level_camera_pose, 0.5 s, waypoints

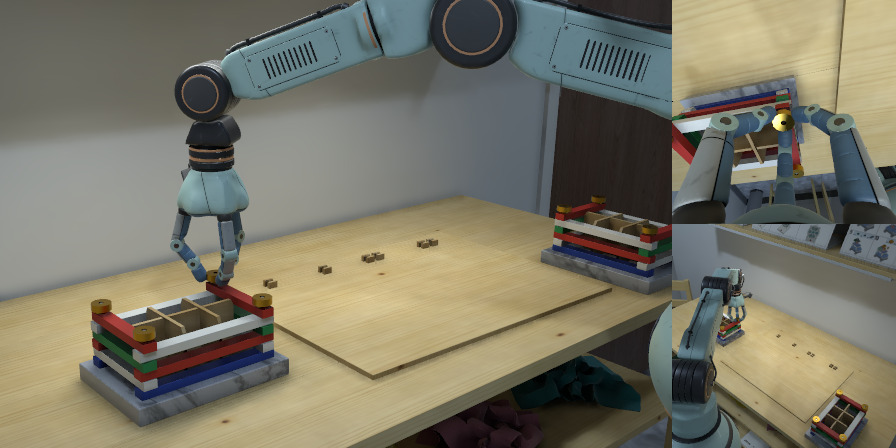R -161 402 1124, 1 100 0, 100 -1 -1, 20, tips 0 -19 146, 16 9 146, -14 10 146. Base. Camera 514, 0 28 96, 100 -1 0
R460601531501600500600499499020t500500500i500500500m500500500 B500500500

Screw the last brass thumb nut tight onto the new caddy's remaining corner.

R460600531500600501586499551025t500496500i504502500m497502500
